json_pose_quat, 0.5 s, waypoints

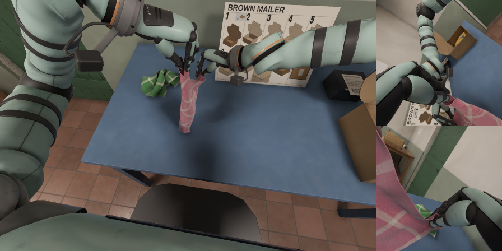R 502 37 210, 0 45 -89, 59 72 36, 0, tips 11 34 106, 17 43 106, 2 42 107. L 367 55 358, 22 -17 -96, -26 94 -23, 0, tips 12 -34 105, 18 -40 105, 3 -41 107. Base. Head 9 54. Camera 123 10 562, 48 9 -87, 15 -99 -2
{"right": {"position": [0.502, 0.037, 0.210], "rotation": [0.073, -0.301, -0.926, -0.218], "gripper": 0.000, "thumb": [0.011, 0.034, 0.106], "index": [0.017, 0.043, 0.106], "middle": [0.002, 0.042, 0.107]}, "left": {"position": [0.367, 0.055, 0.358], "rotation": [0.100, -0.141, 0.980, -0.103], "gripper": 0.000, "thumb": [0.012, -0.034, 0.105], "index": [0.018, -0.040, 0.105], "middle": [0.003, -0.041, 0.107]}, "base": [0.000, 0.000, 0.000], "head": [0.149, 0.948]}

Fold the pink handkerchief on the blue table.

{"right": {"position": [0.520, 0.046, 0.232], "rotation": [0.009, -0.218, -0.963, -0.157], "thumb": [0.014, 0.052, 0.100], "index": [0.016, 0.033, 0.102], "middle": [0.004, 0.035, 0.104]}, "left": {"position": [0.354, 0.059, 0.336], "rotation": [0.102, -0.102, 0.987, -0.074], "thumb": [0.014, -0.049, 0.100], "index": [0.017, -0.032, 0.102], "middle": [0.004, -0.035, 0.104]}}
